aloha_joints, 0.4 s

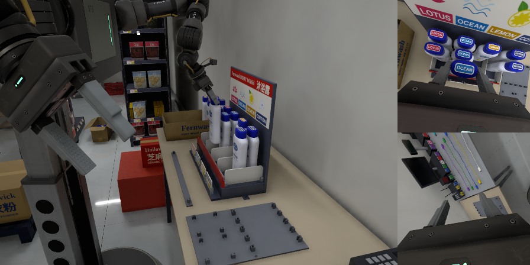R joints 94 117 -73 143 -72 -10 37, 312 -563 475, 63 -14 -77, -75 16 -64, 70. L joints 103 22 -128 130 -73 -39 30, 491 237 316, 51 12 -85, 22 -98 0, 57. Torso joints 918. Base. Camera 430 -843 607, -1 93 -38, 100 0 -1
[1.794, 0.391, -2.230, 2.275, -1.266, -0.678, 0.529, 0.52, 1.638, 2.041, -1.277, 2.490, -1.262, -0.168, 0.654, 0.64, 0.918, 0.000, 0.000, 0.000]

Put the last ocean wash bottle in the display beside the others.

[1.765, 0.396, -2.234, 2.252, -1.255, -0.704, 0.505, 0.43, 1.638, 2.041, -1.276, 2.492, -1.263, -0.169, 0.657, 0.64, 0.918, 0.000, 0.000, 0.000]
